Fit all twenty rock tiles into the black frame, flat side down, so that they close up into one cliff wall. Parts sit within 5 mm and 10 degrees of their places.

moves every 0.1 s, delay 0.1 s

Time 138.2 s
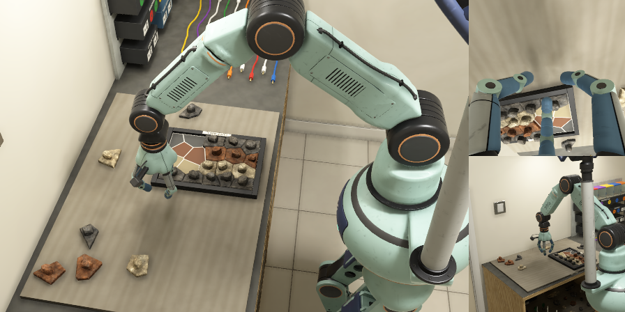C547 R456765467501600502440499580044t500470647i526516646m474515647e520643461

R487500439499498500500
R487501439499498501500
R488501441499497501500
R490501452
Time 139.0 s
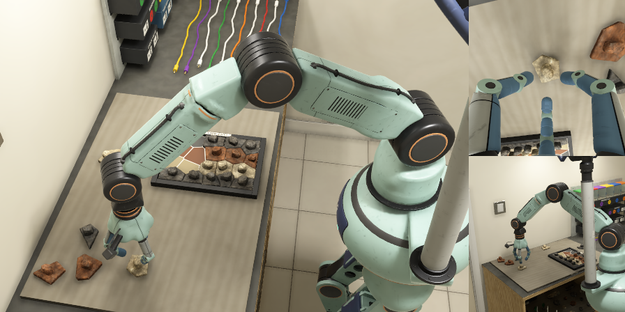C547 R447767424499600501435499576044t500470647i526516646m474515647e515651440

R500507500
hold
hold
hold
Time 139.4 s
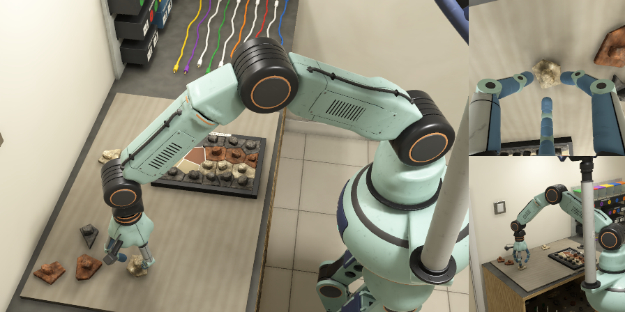C547 R447770424500600500435500576044t500470647i526516646m474515647e514653439

R499504500t500505500i497498500m504497500
R499509500
R499514500t500505500m505497500
R499515500499501501500t500505500i497498501m505498500
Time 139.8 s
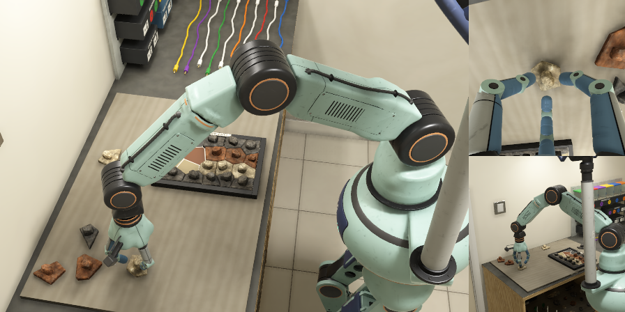C547 R447772424500600500435500576037t500474647i524514646m477513647e514655439

R500511500t500505500i497498501m505498500
R500506500500500500500t500505500i496498500m505497500
Rt500505500i495497500m505497500
Rt500505500i495497500m505497500
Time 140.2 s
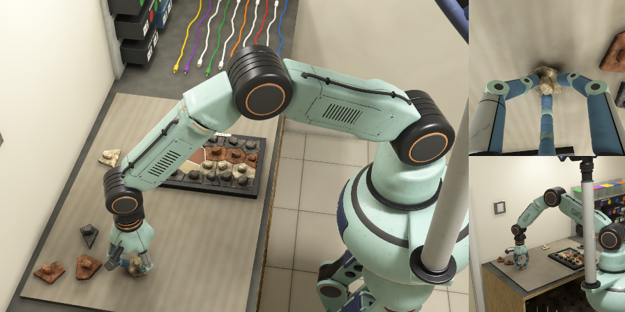C547 R447776424499600500435500576028t500479647i521512647m482511647e512657439

Rt500499500i495497500m500499500
Ri495497500
Rt500499499i495497499m499500499
Ri495497500
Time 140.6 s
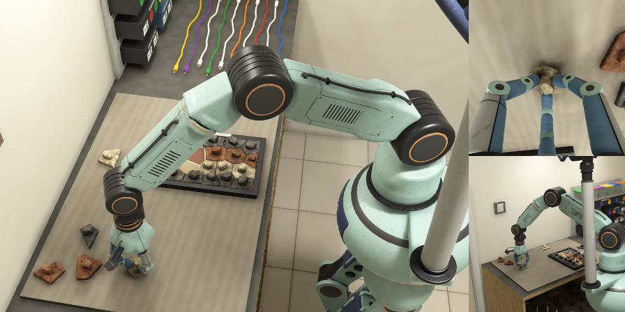C547 R447776424499600500435500576023t500479647i515509647m482510647e512657439

Ri495497500
Rt500503499i497498498m504498499
Rt500508497i492495495m511494495
Rt500513495i487492491m517490492
Rt500513494i485491490m517490491
R500496500i485491491
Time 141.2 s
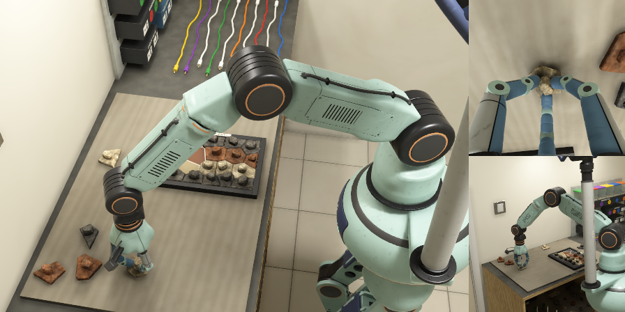C547 R447777424499600500435500576019t500481646i512507646m483510646e512657439

R500490500
R500479500
R501471501
R503474507500497500500
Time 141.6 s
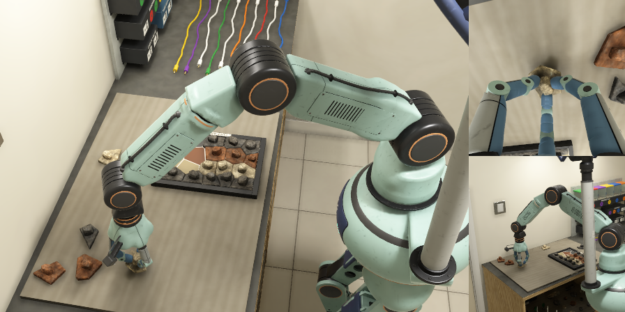C547 R447770424499600500435500576019t500481646i512507646m483510646e514655439

R504481516500494500500
R509491530500488500500
R514497544500482500500
R517499553500479500500
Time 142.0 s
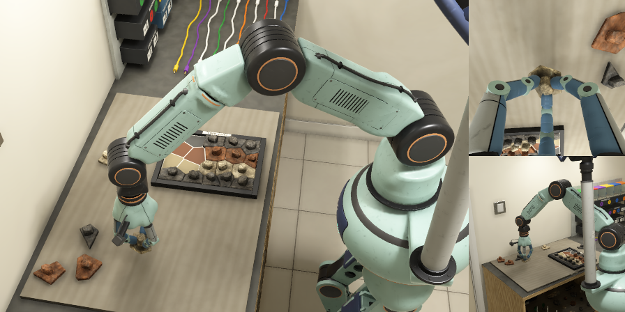C547 R450764434499600500425499567019t500481646i512507646m483510646e517647444

R518499558500476500500
R518500559500476500500
R519500560500475500500
R518500559500476500500
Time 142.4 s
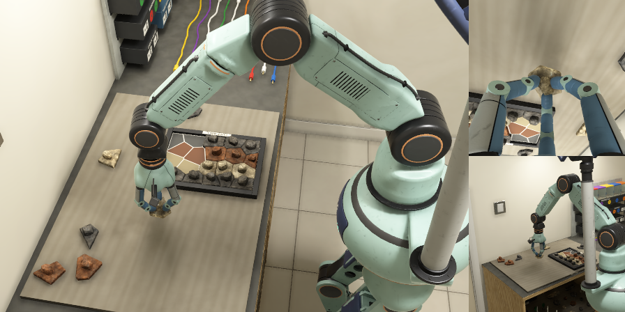C547 R458764459498600499407499537019t500481646i512507646m483510646e521641456

R519500559501476500500
R518500558501476500500
R518500556500476500500
R516500549500479500500
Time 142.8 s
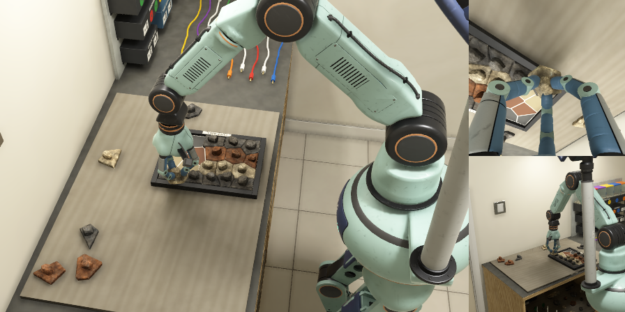C547 R466764485498600498400498501019t500481646i512507646m483510646e525638470

R512500539501484500500
R507502523501490500500
R503506511501495500500
R501512504
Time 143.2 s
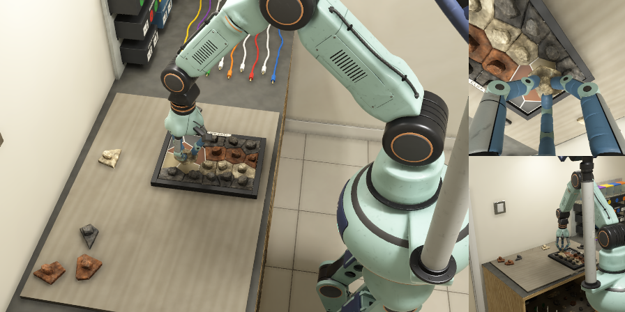C547 R471764499498600498402498481019t500481646i512507646m483510646e528638478

R500516501
R500513500
R500507499i486492492m515489492
R500503499
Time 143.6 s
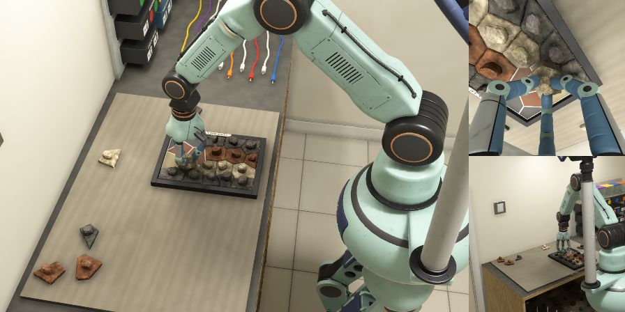C547 R471770500499600499402498480019t500481646i512507646m483510646e525641480

R500501500
hold
hold
R500500500500499500500
hold
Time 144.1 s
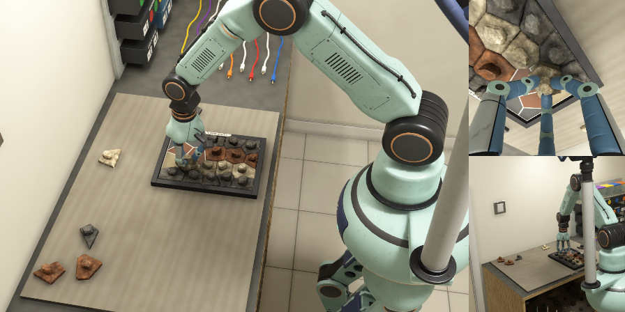C547 R471771500499600499402498480019t500481646i512507646m483509646e525642480

R501501500501498500500
R501503501
R500505501
R500505500
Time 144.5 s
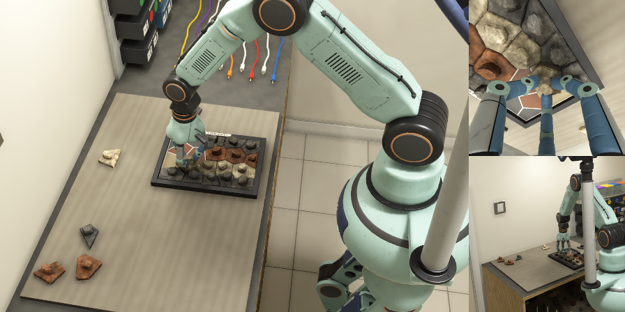C547 R471771500499600499402499478019t500481646i512507646m483509646e524642480

R500505499
R501505498
R501504498
R501503498
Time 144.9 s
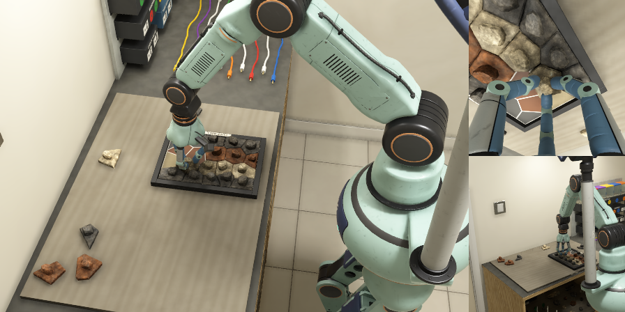C547 R471774499499600500402499478019t500481646i512507646m483509646e523643480

hold
R500501500
hold
R500500500
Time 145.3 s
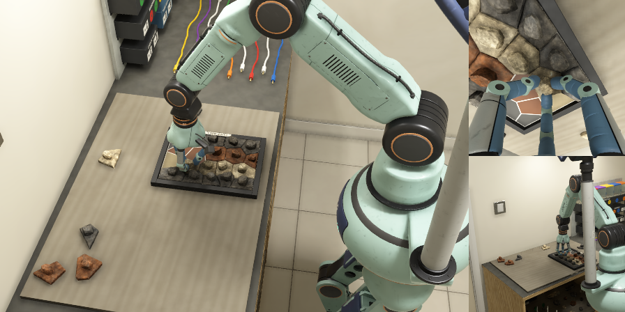C547 R471774499499600500402499478020t500480646i513508646m483510646e523644480

hold
Rm516490491
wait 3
Rt500511495i487493492m515490491
R500501500t500505498i493496497m508495497
Rt500499500i501500500m500500501
Rt500498500i502501500m498501500
Rt500496500i504502500m496502500
R500497500t500490500i512507500m490506500
R500491500t500488500i513507500m489506500
R500482499t500493500i510506500m493504500
R499477497t500499500m498501500
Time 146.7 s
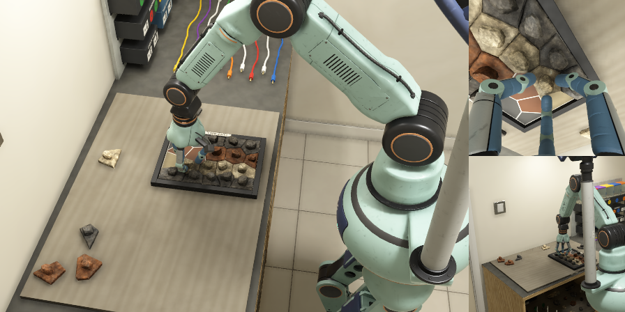C547 R471773499499600500402498478038t500471646i522513646m475514646e524642479

R493482490500498500500i501501500
R486490480500496500500
R476496467500493500500m501500500
R469499456500492500500
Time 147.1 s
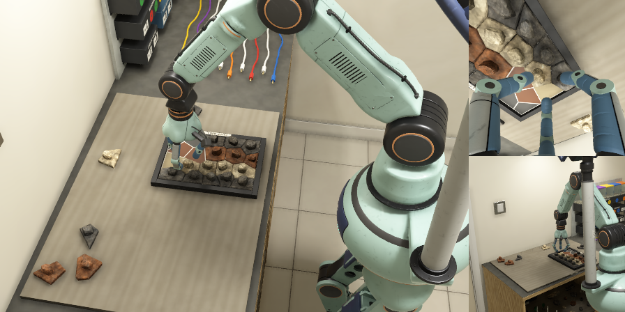C547 R468765494498600500403498475044t500470646i526515646m473515646e526639476

R465500450500491500500
R465500450500490500500
R465500449500489500500
R464501448500490500500
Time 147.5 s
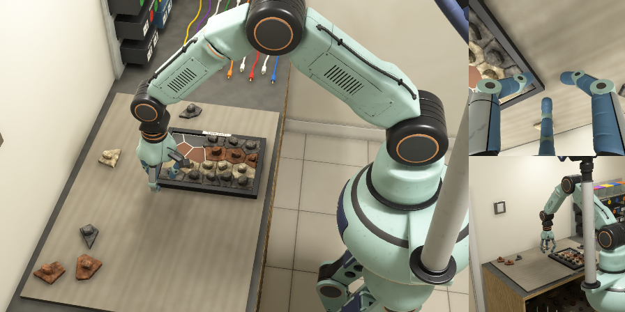C547 R454765474499600500407499462044t500470646i526515646m474515646e519644465

R464501448500490500500
R465500450500490500500
R465500449500490501500
R465500450500490501500
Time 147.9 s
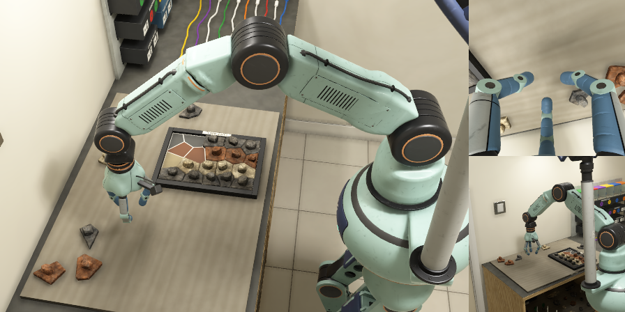C547 R438765452500600501414500448044t500470646i526515646m474515646e512655454

R465500451499490500500
R467501453499491500500
R473502462500493501500
R480503472500495501500
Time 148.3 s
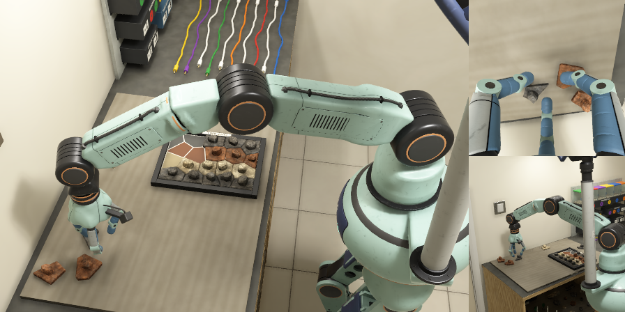C547 R424765431501600500423501437044t500470646i526515646m474515646e505674443

R489507486499497501500
R495511495
R498509500
R499507500
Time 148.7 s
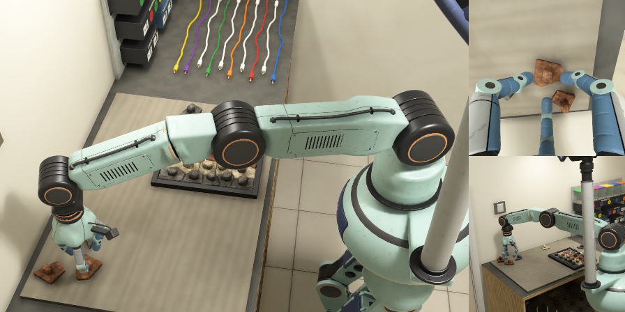C547 R418768423500600500426500432044t500470646i526515646m474515646e502689438

hold
hold
hold
hold
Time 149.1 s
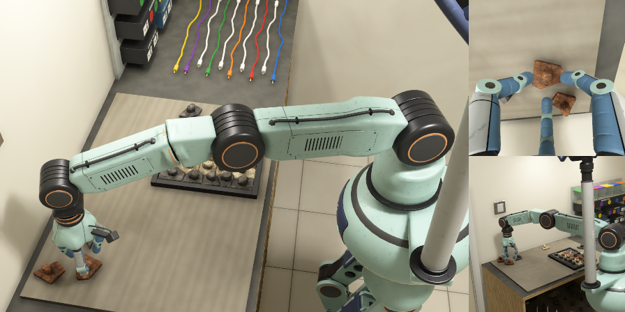C547 R418770423500600500426500433044t500470646i526515646m474515646e502691438

R500504501t500504500i497498500m504498500
R500509501
R500514501i497498500m504498500
R500516500t500504500i497498500m504498500
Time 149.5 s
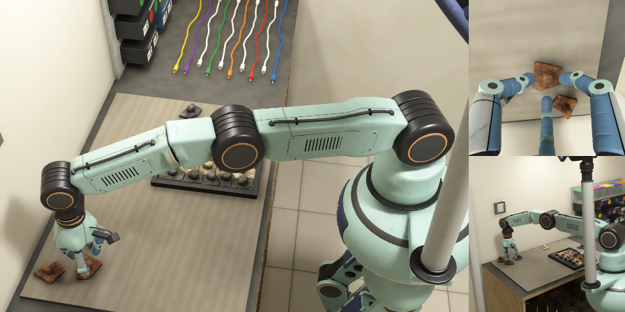C547 R418772423500600500426500433038t500473646i524514646m477514646e502692438

R500512500i497498500m504498500
R500506500t500504500i497498500m504498500
R500502500t500504500i497498500m504497500
Ri497498500m504497500
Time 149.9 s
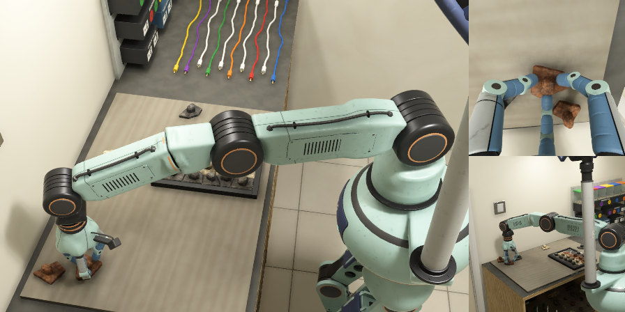C547 R418776423499600500426500433030t500477646i521512646m481512646e502695438

Rt500504500i497498500
Rt500504500i497498500m504498500
Ri497498500m499500500
R501501500500500500500t500504501i496498501m499500500
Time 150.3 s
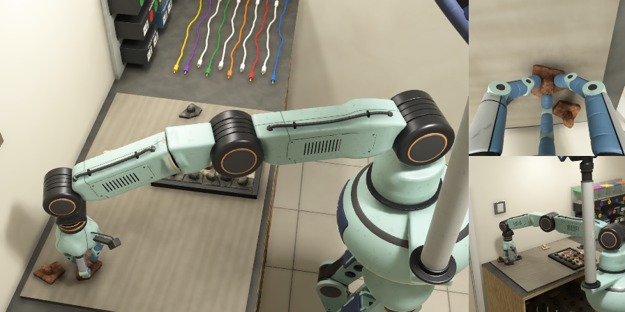C547 R418776423499600500426499433022t500482646i518510646m483510647e502695438

Rt500504501i501500501
Rt500500501i500499500m501500500
Rt500504497i494496496m508496496
Rt500508495i487492493m515492493
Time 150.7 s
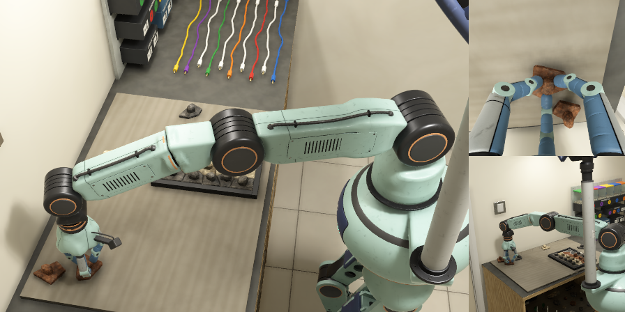C547 R418776423499600500426499433021t500484647i517510647m482511647e502694438

Rt500512493i483490490m518490490
Rt500509495i487492493m514492493
R500499500t500507497i489493495m511494495
Rt500506497
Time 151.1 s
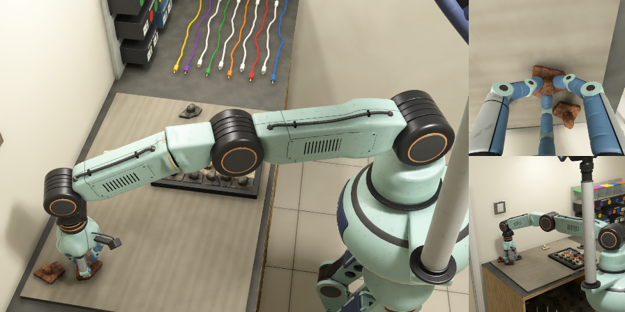C547 R418777423499600500426500433018t500485645i515509646m484509646e502694438

Ri489494495
hold
hold
R500495500
R500489500
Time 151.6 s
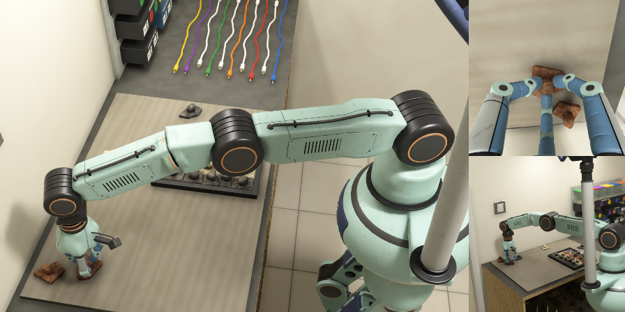C547 R418776423499600500426500433018t500485646i516509646m484509646e502694438

R500478500
R500470501500501500500
R503473505500506500500t500509496i487493494m512494495
R509482512500513500500t500510495i486492492m513493493
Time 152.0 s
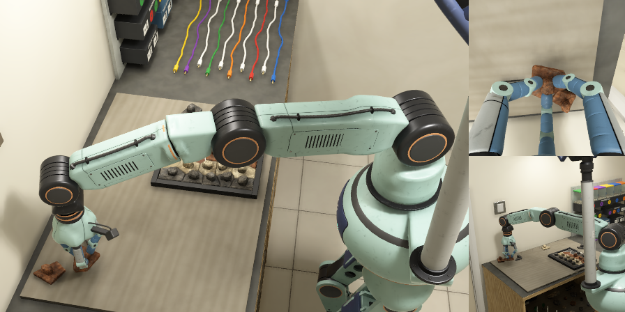C547 R418766423499600500425499434018t500485646i515509646m484509646e503688439

R516491524500524500500t500511494i484492491m515492492
R522496534500535500500
R527499541500542500500
R529500544500545500500t500511495
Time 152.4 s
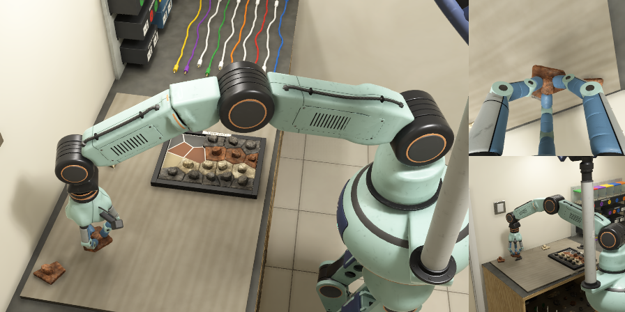C547 R426763435499600500404499471017t500485645i515509646m485509646e506670444

R529500545500547499500
R530500546500548499500
R530499545501547499500
R530499545501548499500
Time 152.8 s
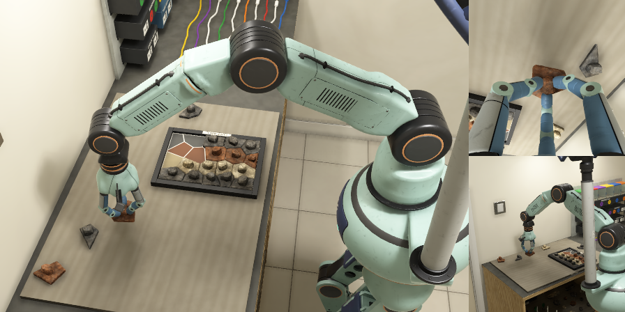C547 R439763455499600500408499539017t500485645i514509646m485509646e512655454

R529500545500548500500i486490491
R529500545500548500500
R529500545500547500500
R529500545501548500500
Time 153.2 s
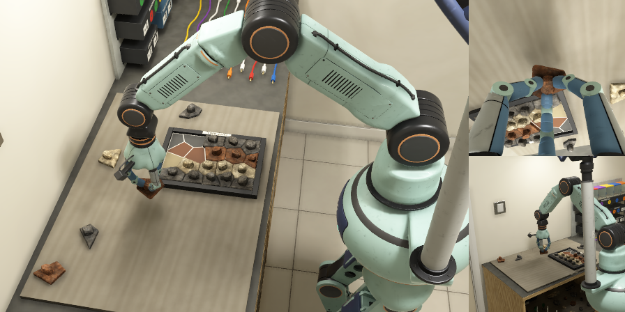C547 R452763474499600501457499590017t500485646i515509646m485509646e518646464

R530499546501548499500
R530499546500548499500
R529500545500548500500
R528500544500546500500
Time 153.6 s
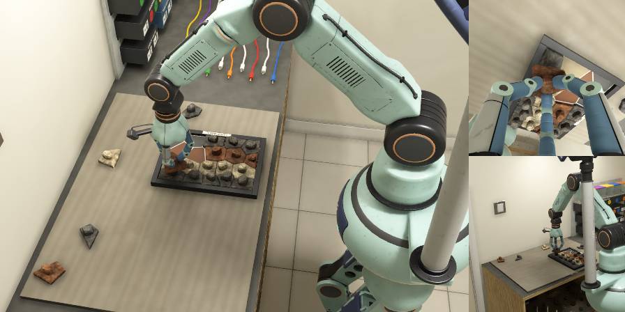C547 R465763494500600500528500596017t500485646i515509646m485509646e524640474

R524499538500540500500
R520500531501533500500
R512503519501520499500
R506506508500510499500
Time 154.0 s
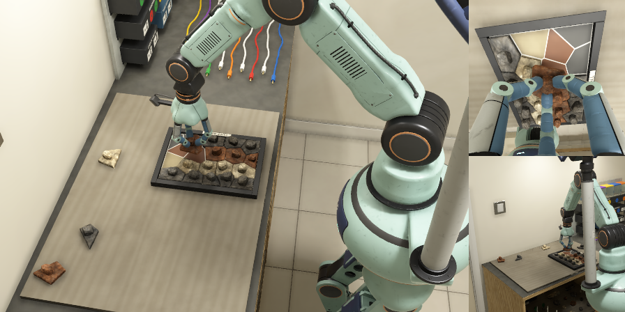C547 R475763510500600500574500567017t500485646i515509646m485509646e529638482

R502512502
R501516500
R500513500
R500508500
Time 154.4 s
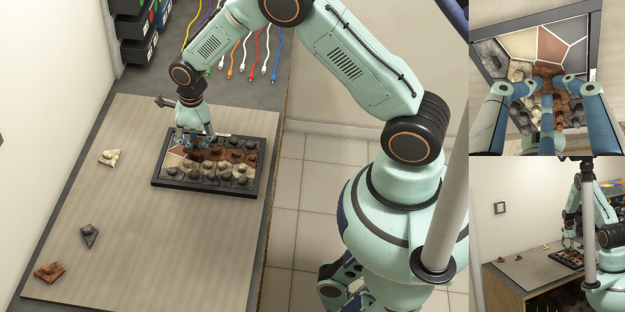C547 R476769511500600500577500563017t500485646i515509646m485509646e528640485

R500503500
hold
hold
R500500500500500502500
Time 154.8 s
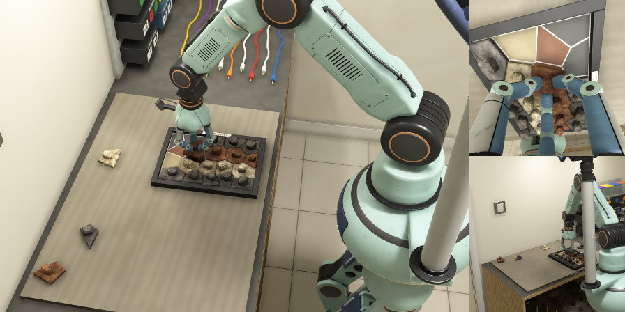C547 R476770511500600500577500564017t500485646i515509646m485509646e527642485

R500501500500501504500
R501502501499502506500
R501502501499503507500
R501502501499502505500
